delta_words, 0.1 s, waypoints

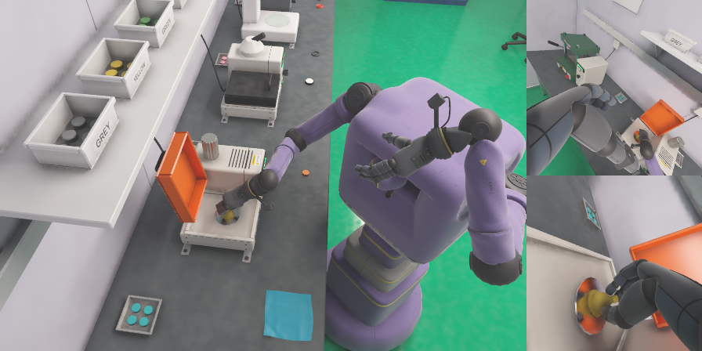R -124 1120 803, -36 89 27, -87 -21 -45, 18, tips 17 22 105, 26 56 107, 7 56 107. L 241 604 577, -53 55 64, 58 -32 75, 83, tips 17 11 104, 26 -92 107, 7 -92 107. Camera 2051, 0 76 65, 100 0 0

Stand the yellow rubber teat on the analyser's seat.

R right 0 open 3t500498500i500503500m500503500 L right 0 tipaway 0
